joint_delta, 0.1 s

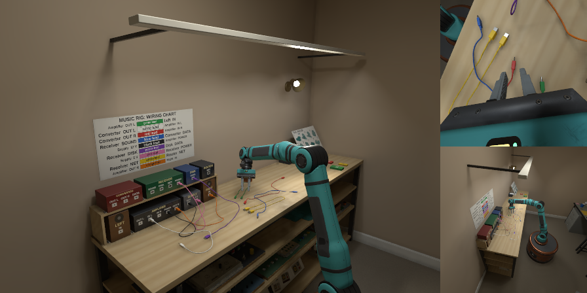R joints 29 17 89 19 100 35, 675 -256 80, -22 48 -85, 91 42 0, 27. Camera -100 1123 733, 55 -80 -24, -82 -57 -1

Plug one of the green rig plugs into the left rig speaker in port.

R514531483528465558501
